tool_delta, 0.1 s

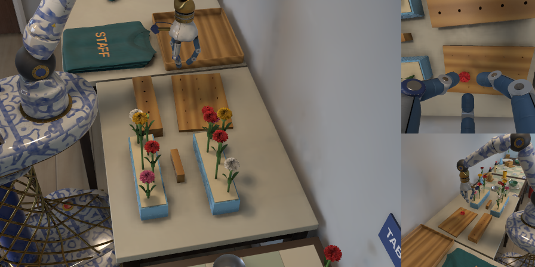R -17 999 1299, -3 99 -11, 38 11 92, 27, tips 0 -22 146, 18 11 146, -19 10 147. Base. Camera 1225, 3 72 70, 100 -4 0

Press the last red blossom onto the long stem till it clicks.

R490484542527491485499t500499500i501500500m500500500 B500500500
